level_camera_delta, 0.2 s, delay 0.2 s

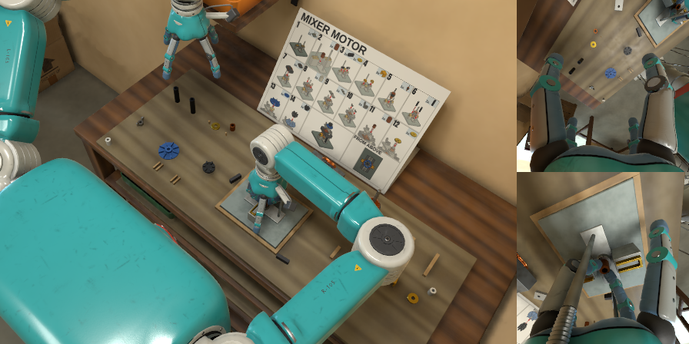R 70 973 555, 0 100 0, -97 0 25, 9, tips 0 -11 122, 82 0 119, 0 11 122, -82 0 119. L -103 727 762, 0 100 0, 77 0 -64, 126, tips 0 73 123, 73 0 123, 0 -73 123, -73 0 123. Base. Camera 1034, 5 84 54, 100 -6 0

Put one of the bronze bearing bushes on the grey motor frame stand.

R502501498500500500491t500508496i500500500m500489494r500500500 L500500500500500500500 B500500500
